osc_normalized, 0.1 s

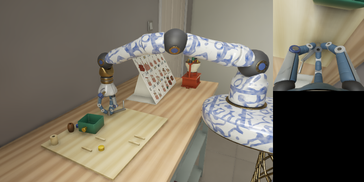R 643 212 33, 1 0 -100, 98 -21 1, 17, tips 0 -17 146, 13 8 146, -15 8 146. Base. Camera 76 927 475, 46 -81 -35, -87 -49 -2

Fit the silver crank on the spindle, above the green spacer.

[0.000, 0.000, 0.000, 0.000, 0.000, 0.000, 0.99, 0.000, 0.000, 0.000, 0.006, 0.000, 0.002, 0.000, 0.000, 0.000, 0.000, 0.000, 0.000]
